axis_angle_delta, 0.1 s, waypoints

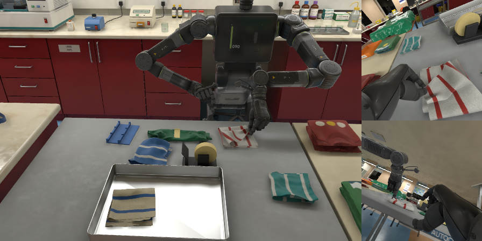R 278 -154 845, 83 34 -45, 47 0 88, 37, tips 15 11 124, 15 82 126, 6 44 74, -10 40 66, -21 39 59. L 471 -5 826, 8 -24 -97, -95 -31 0, 0, tips 15 -39 125, 16 -52 126, 6 -45 63, -10 -43 56, -22 -42 51. Base. Camera 1567 -267 1520, -86 -3 -51, -3 100 0

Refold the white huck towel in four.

right position: 0.0 -0.1 0.1; gripper: 3.7; thumb: 0.0 0.0 0.0; index: 0.0 -0.1 0.0; middle: 0.0 0.0 -0.1; ring: 0.0 0.0 0.0; little: 0.0 0.0 -0.1
left position: 0.8 -0.2 0.4; rotation: -0.08 0.17 -0.98 2.5; thumb: 0.1 -1.5 -0.6; index: 0.2 1.5 -0.6; middle: 0.0 0.0 0.0; ring: 0.0 0.0 0.0; little: 0.1 0.1 0.0
base: 0.0 0.0 0.0
